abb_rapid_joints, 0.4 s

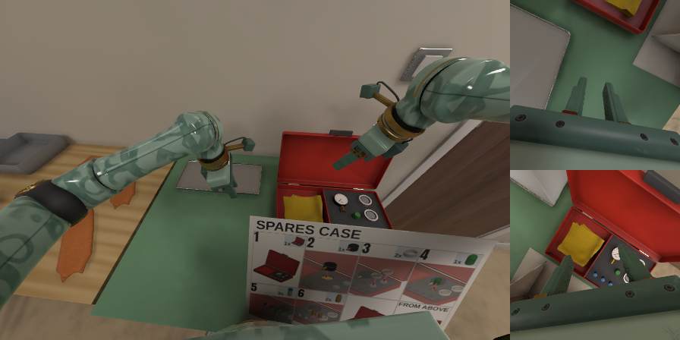R joints 133 69 -119 129 113 -79 45, 439 -268 1060, 33 17 -93, 57 -82 5, 69. L joints 73 23 -68 105 111 -114 24, 443 30 954, 1 -23 -97, -100 -1 -1, 26. Torso joints 323. Base. Head -5 48. Camera 150 -8 1357, 67 -6 -74, -9 -100 0
T_ROB_R: MoveAbsJ [132.7,69.4,-118.9,128.7,113.4,-79.3,45.4], vmax, fine, tool0;
T_ROB_R: g_MoveTo 68.7;
T_ROB_L: MoveAbsJ [72.5,23.3,-68.1,105.3,110.9,-114.2,23.6], vmax, fine, tool0;
T_ROB_L: g_MoveTo 26.3;
Set_torso [322.9];
Set_base [0.0,0.0,0.0];
Set_head [-5.1,47.9];

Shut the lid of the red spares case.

T_ROB_R: MoveAbsJ [132.3,65.9,-122.0,126.0,94.4,-78.7,83.7], vmax, fine, tool0;
T_ROB_R: g_MoveTo 88.7;
T_ROB_L: MoveAbsJ [71.3,38.3,-65.8,111.2,113.3,-114.5,25.5], vmax, fine, tool0;
T_ROB_L: g_MoveTo 45.4;
Set_torso [324.6];
Set_base [0.0,-0.1,0.0];
